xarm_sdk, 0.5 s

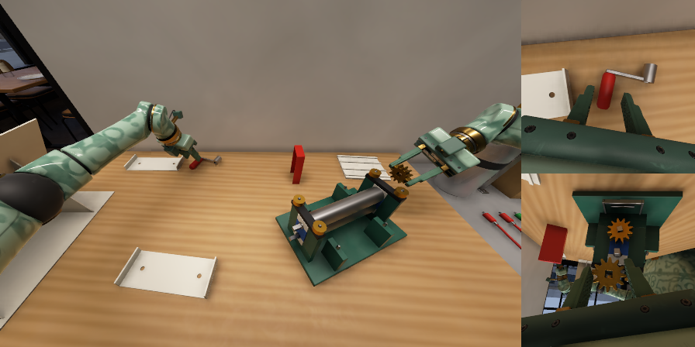R 535 -362 147, -16 80 -57, -87 -39 -31, 48. L 726 267 52, 39 -15 -91, -34 -94 1, 42. Base. Head 1 42. Camera 199 1 448, 74 1 -67, 1 -100 0
right.set_servo_cartesian([535.1, -361.8, 147.3, -151.8, 49.5, -43.4])
right.set_gripper_position(368)
left.set_servo_cartesian([726.3, 267.3, 52.0, 179.2, -24.7, -19.6])
left.set_gripper_position(322)
base.move(0.0, 0.0, 0.0)
head.move(0.7, 42.3)

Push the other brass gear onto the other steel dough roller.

right.set_servo_cartesian([527.6, -362.2, 145.0, -155.0, 52.2, -46.1])
right.set_gripper_position(298)
left.set_servo_cartesian([726.2, 267.4, 52.0, 179.2, -24.7, -19.6])
base.move(0.0, -0.2, 0.0)
